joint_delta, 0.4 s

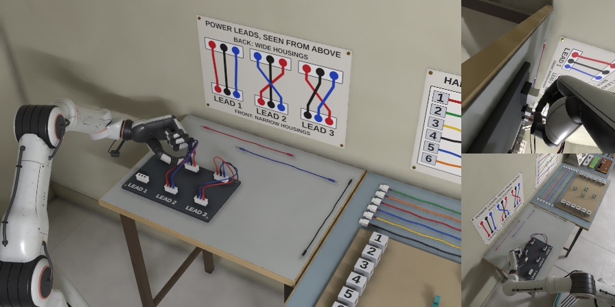R joints -45 46 86 -109 95 27, 662 216 836, 12 -93 -34, 99 11 5, 0, tips 24 56 155, 26 75 158, 9 64 89, -15 61 80, -32 59 72. Torso joints 380. Base. Camera -66 -1007 2030, 45 62 -64, 78 -62 -6

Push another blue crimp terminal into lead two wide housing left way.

R500503504501499505500t504523486i505477485m500500500r500500500l501500500 B500500500
